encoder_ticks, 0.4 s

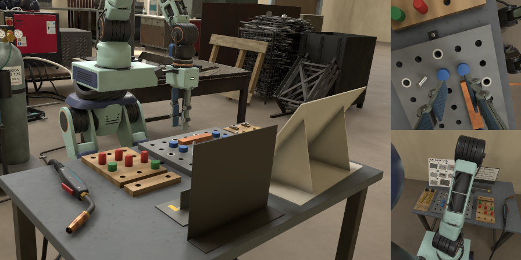R joints 14 30 15 119 -13 32 -80, 448 -7 111, 0 0 -100, -100 0 0, 36. Torso joints 376. Base. Camera 1393 -827 488, -69 65 -31, 67 74 7
2204,2385,2216,3406,1896,2416,1143,36,376,0,0,2048

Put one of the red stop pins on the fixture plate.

2344,2425,2215,3330,1891,2454,997,36,376,0,0,2048
